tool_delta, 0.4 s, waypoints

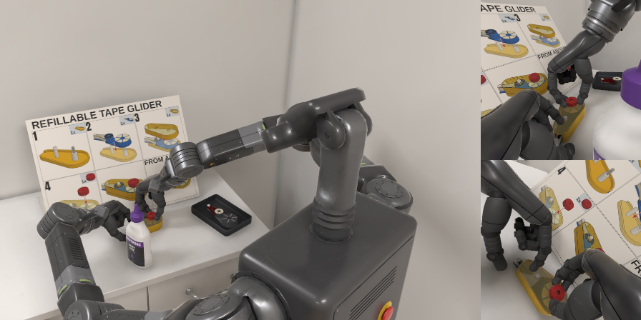R -196 856 1142, 0 100 0, -86 0 52, 18, tips 15 30 124, 24 62 125, 6 62 125, -9 40 62, -21 39 56. L -243 864 1079, 55 81 19, -8 28 -96, 19, tips 15 -23 124, 15 -70 125, 6 -44 74, -10 -40 66, -21 -39 60. Camera 894, 2 51 86, 100 -5 0

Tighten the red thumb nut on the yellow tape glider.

R500502500500499603485t502515496i498492497m500493497r499501496l500500497 L497503506498500499499t500500500i500503500m499500500r500500500l500500500
